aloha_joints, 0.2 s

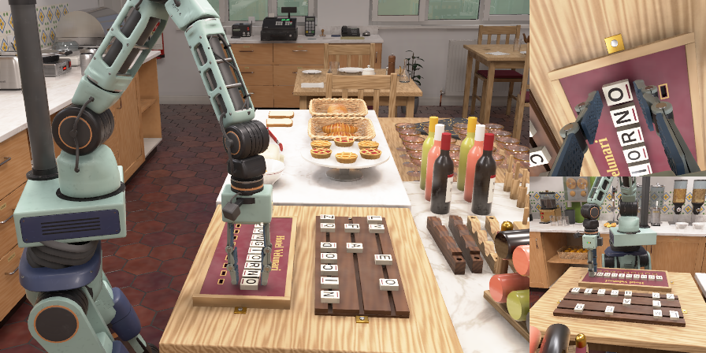R joints 17 30 -25 124 24 31 48, 339 -249 43, 0 -1 -100, -95 31 0, 47. Torso joints 403. Base. Camera 131 -1329 629, 21 92 -33, 97 -22 -1
[0.295, 0.520, -0.441, 2.159, 0.418, 0.538, 0.834, 0.34, 0.403, 0.000, 0.000, 0.000]

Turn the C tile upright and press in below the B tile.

[0.260, 0.489, -0.472, 2.143, 0.387, 0.586, 0.872, 0.34, 0.403, 0.000, 0.000, 0.000]
